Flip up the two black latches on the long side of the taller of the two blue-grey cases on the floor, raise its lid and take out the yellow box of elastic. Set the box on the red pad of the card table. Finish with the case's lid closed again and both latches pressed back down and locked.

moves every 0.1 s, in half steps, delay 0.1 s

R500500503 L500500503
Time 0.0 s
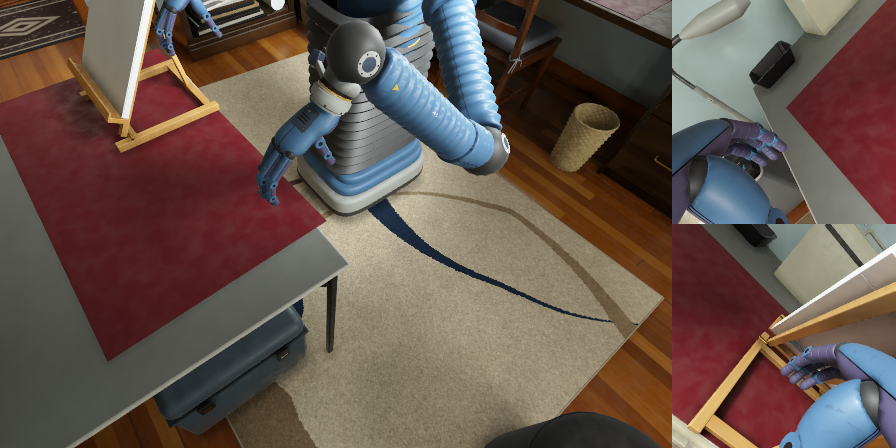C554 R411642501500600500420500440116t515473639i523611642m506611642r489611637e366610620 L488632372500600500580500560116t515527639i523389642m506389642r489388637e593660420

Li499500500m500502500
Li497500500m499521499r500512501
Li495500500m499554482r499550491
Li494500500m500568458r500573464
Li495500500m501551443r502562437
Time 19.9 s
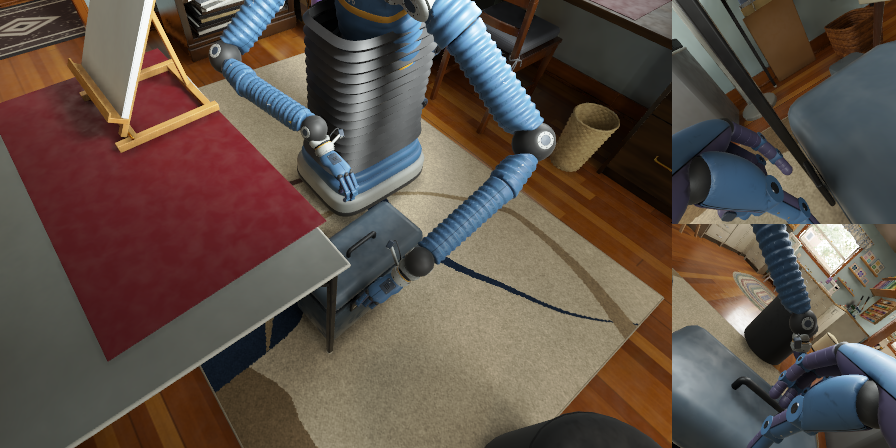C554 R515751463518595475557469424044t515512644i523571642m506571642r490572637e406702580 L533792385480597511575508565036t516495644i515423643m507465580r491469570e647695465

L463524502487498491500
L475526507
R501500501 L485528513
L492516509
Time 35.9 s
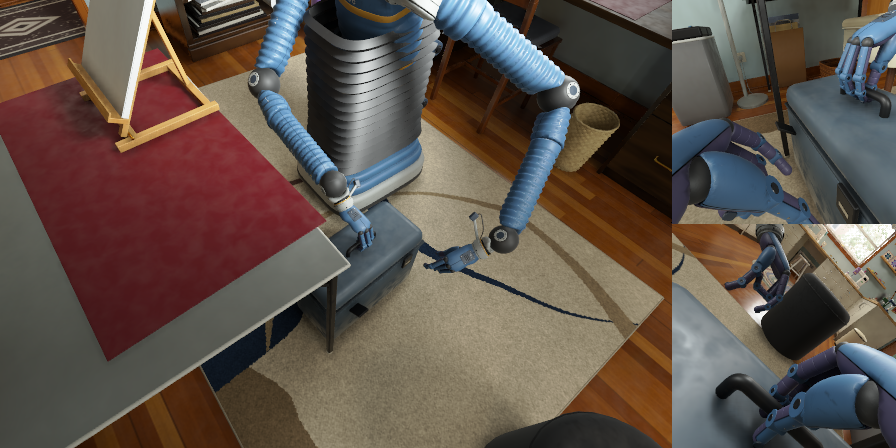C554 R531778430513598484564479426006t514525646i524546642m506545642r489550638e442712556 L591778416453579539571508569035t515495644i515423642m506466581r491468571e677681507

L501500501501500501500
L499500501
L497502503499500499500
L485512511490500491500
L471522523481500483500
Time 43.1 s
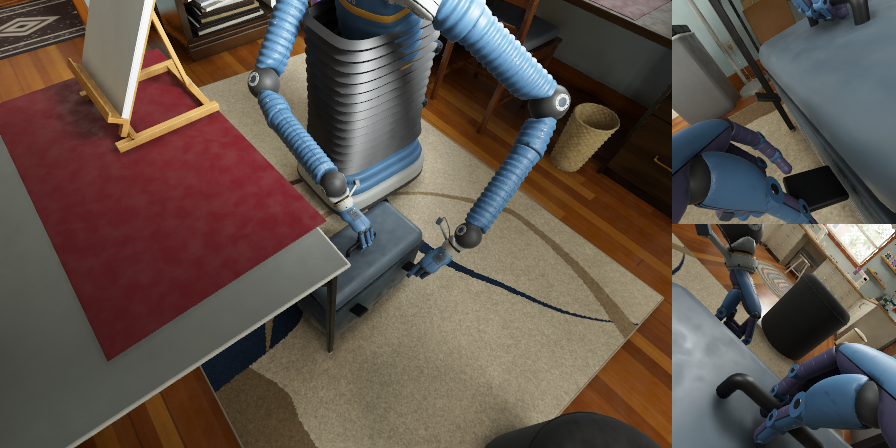C554 R530778430513598484564479426005t514526646i523547642m506545642r489550638e442712556 L582806420475596515574509567037t515496644i515422642m507465575r491469569e674687505

L519446485509500508500m500500503r500500501
L523440486515500513500m500500503
L525438487518500519500
L528436487521500522500e505496510
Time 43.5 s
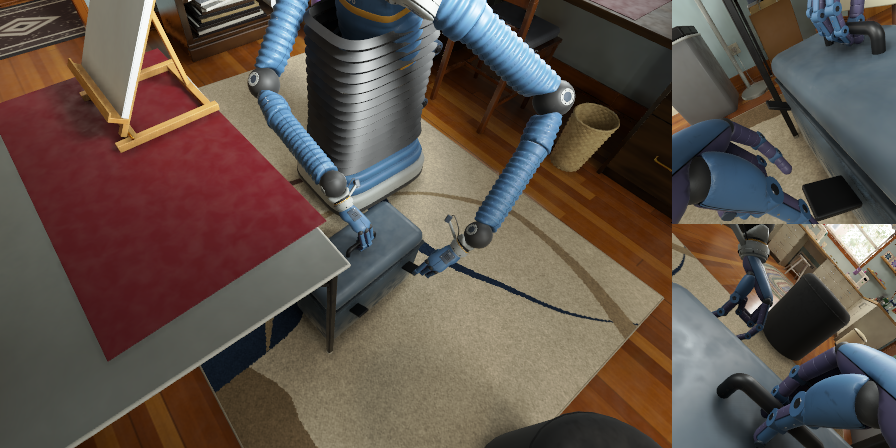C554 R531778430514598484564479426006t514526645i522547643m506545642r489550639e442712556 L586794417468592523573508568037t515496644i515422642m507464578r491468570e676685508

L529436489525500523500m500501502
L529436489527500524500
L521452492521500519500
hold
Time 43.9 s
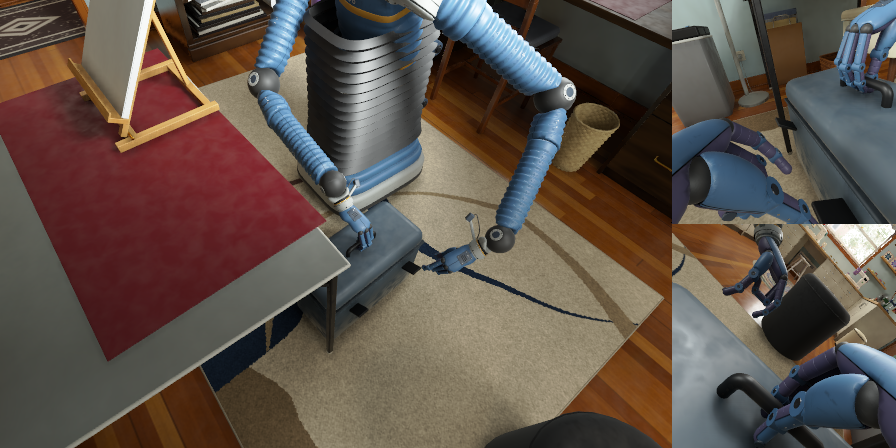C554 R531778430514598484564479426006t514526645i522547643m506545642r489550639e442712556 L591780416454580538572509569037t515496644i515422642m506465579r491468570e676684508

Ri498486493 L501496501
hold
hold
R499494504497500497500 L496492502499500499500
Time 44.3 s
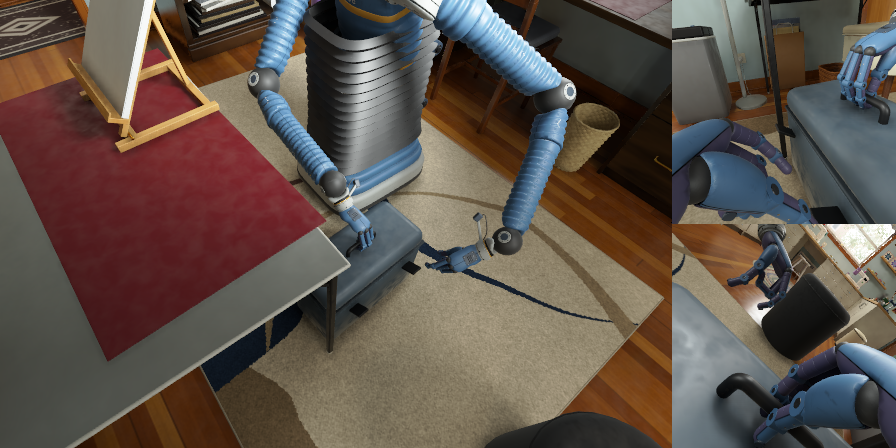C554 R530778430514598484564479426006t514526645i523547643m506545642r489550639e442712556 L592778416452578540571508569037t515496644i515422642m506465579r491468570e676684508

R491490513493500493500 L490480502496498496500
R481480524487500491500 L486470501494500495500e515470495
R476474532482502487500i496483492m500497499 L485468502491500495500e515470492
R471474538481502483500 L485470502491500495500e514472496
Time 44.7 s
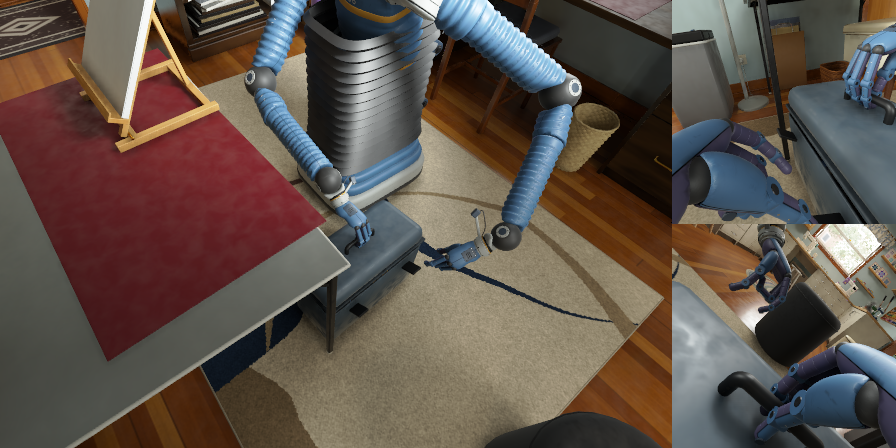C554 R527774434520595476562468428005t515528645i524549643m506546643r489551639e436715564 L589773415455581536571509569037t515496644i515422642m506465579r491468570e679678508

R467474543479500481500 L486470504494500495500
R461476549476500481500 L485470502494500495500
R459480552475500480500 L483474504493500493500
R463486550478498480500 L483478504494500495500
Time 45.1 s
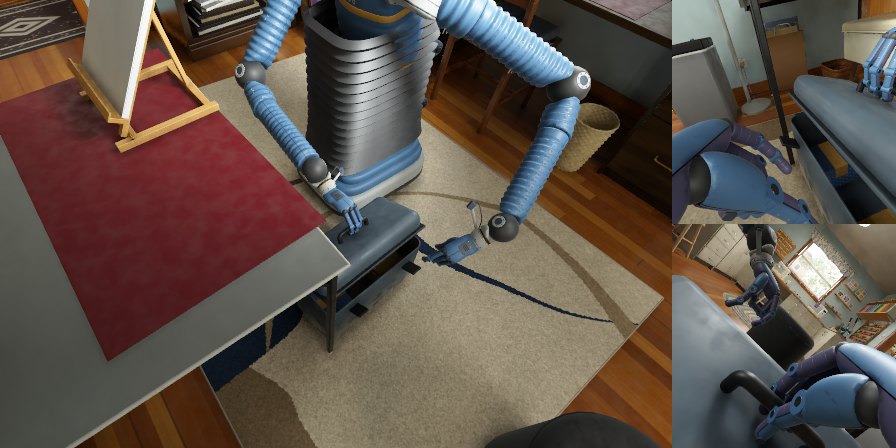C554 R520769442533586461556448435004t514529645i525549643m506546643r489551639e423715577 L586767416459585532572509569037t515496644i515422642m506465579r491468570e682672507

R470494543481500483500 L483484504496500496500
R471498535485500487500i494482491r501490495e417394457 L485488502494500497500
R469502537484500488500e433402458 L483488504494500497500
R463506544479500484500e449426478 L479486505494500495500
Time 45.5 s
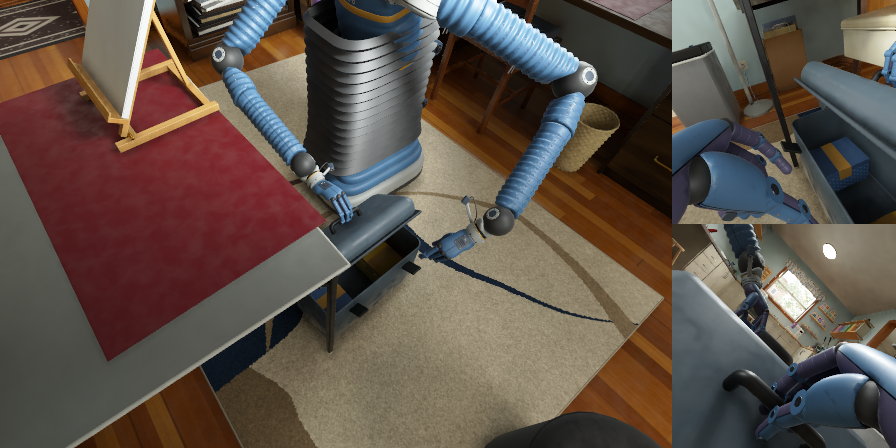C554 R514767449543575450550434443003t514529645i524549643m506545643r489551639e405695572 L582764416461587529572510569037t515496644i515422642m506465579r491468570e683668505

R456512552478500480500 L474486508493500493500
R453518555476498479500 L468484509493500493500
R455524553475500477500e489518539 L469488510494500495500
R459530549476500479500t504522498m500499499e501542552 L468488509493500496500e500484482
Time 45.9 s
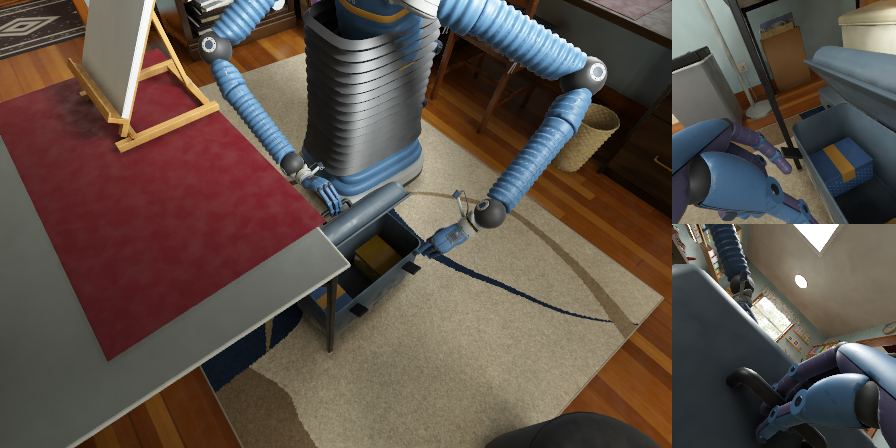C554 R506769459553557438538418457002t514529645i524549643m506545643r489550638e400692576 L576761417465590525573509568037t515496644i515422642m506465579r491468570e685661499

R463532544478500480500e511554556 L468488509491500495500e498500493
R468534538478500483500e519552547 L469486507493500493500e497510500
R475532531481500485500e523542531 L472488507494500495500e496516504
R481526524487500488500e518528516 L485494505e497512503
